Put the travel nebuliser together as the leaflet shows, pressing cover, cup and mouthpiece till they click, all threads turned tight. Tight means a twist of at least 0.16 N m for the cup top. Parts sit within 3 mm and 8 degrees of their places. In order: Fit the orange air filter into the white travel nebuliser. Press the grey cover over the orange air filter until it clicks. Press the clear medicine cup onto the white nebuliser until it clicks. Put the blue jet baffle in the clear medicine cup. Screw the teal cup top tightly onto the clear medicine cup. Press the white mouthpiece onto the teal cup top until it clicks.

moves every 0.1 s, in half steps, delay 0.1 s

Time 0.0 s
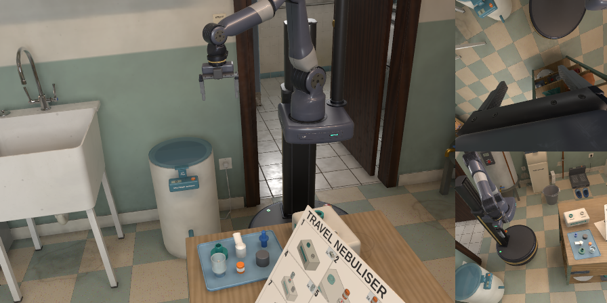C528 R482633612500600500600500502110e551546650

hold
B502498504
B509493515
B518486529
B527479542
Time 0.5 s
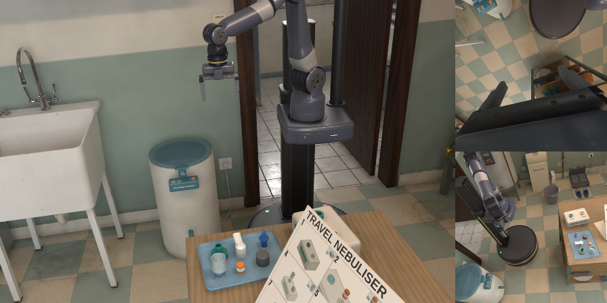C528 R482633608500600500600500505110e551546649

B534474554
B539470563
B543468569
B546467573
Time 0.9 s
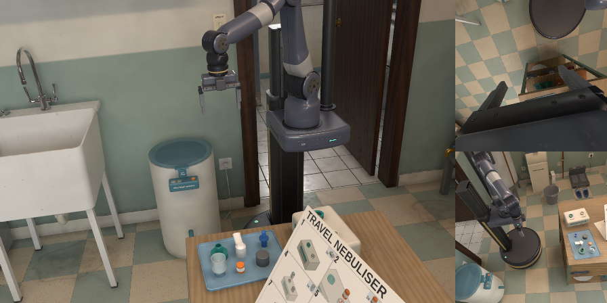C528 R484633578500600500598500522110e545546631

B545468572
B543469569
B538471562
B532476551
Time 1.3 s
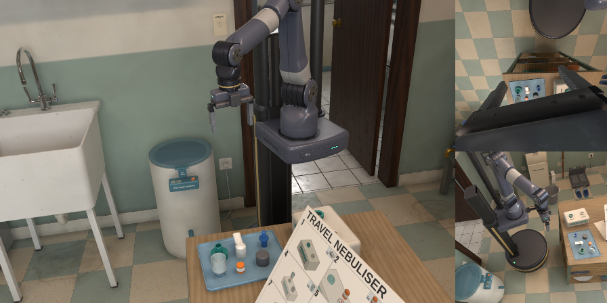C528 R494633541500600500591500542110e542546607

R502498504 B525481540
B516487527
B507494513
hold
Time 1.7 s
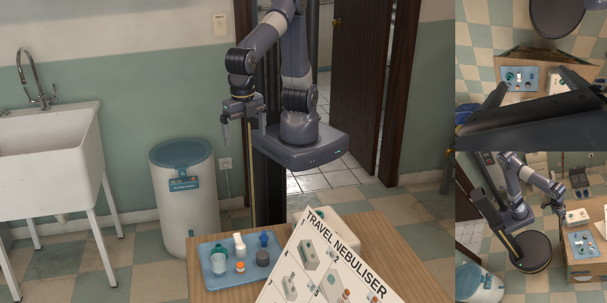C528 R502634523500600501586500551110e543546592

hold
hold
hold
R500506494500500500460
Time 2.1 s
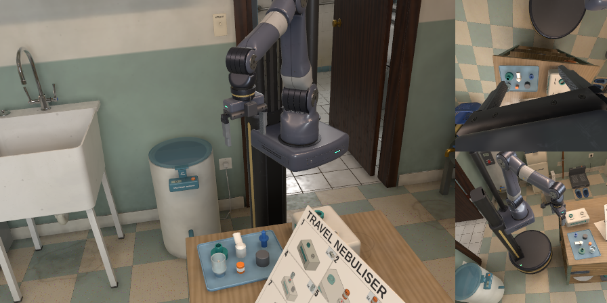C528 R503633524500600500586500552110e543546592

R498514486500498500460
R497526471500496500460
R496538458500494500460
R494552444500492500460
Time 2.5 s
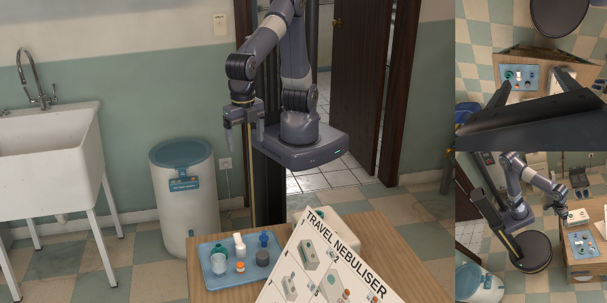C528 R502638519500600500585500553087e542548588

R492560432500490500460
R491566426498488501467
R491568426498486501500
R491568426498486501500
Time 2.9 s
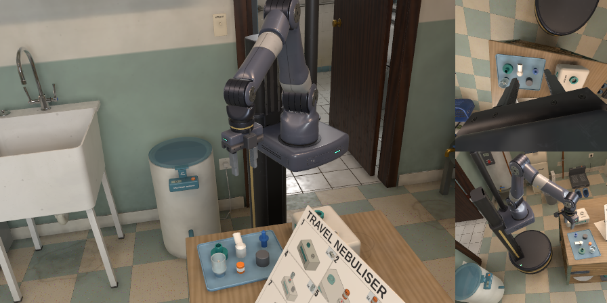C528 R500651505500600500580500560051e535554573

R493568425500486500500
R493566425500486500500
R491566426498486501500
R492566428498488501500
